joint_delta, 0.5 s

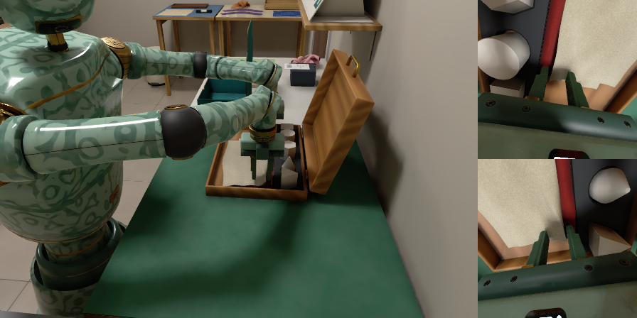R joints 108 -9 -106 60 128 -93 3, 557 78 817, 1 -1 -100, 100 3 1, 30. L joints 80 49 -64 94 116 -121 -6, 559 292 816, 0 0 -100, -100 -3 0, 30. Torso joints 198. Base. Camera 571 -647 1360, -9 82 -56, 100 10 -1

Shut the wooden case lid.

R587624500699537498559500 L581557517655514490598500 T501 B500500500
